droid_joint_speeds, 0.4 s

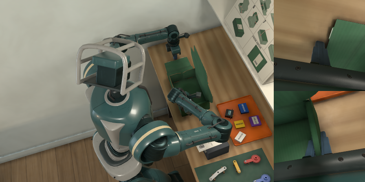R joints 68 11 -103 106 37 -97 118, 405 -13 24, 50 -18 -85, -31 -95 2, 9. L joints 51 47 -55 74 65 -87 1, 518 364 12, 0 0 -100, -32 -95 0, 0. Torso joints 399. Base. Camera -161 -821 1591, 19 57 -80, 85 -50 -16

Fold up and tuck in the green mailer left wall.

[0.00, 0.00, 0.00, 0.01, 0.00, 0.00, 0.00, 1.00, -0.02, -0.01, 0.00, 0.11, -0.02, -0.02, 0.11, 1.00, 0.000, 0.000, 0.000, 0.000]
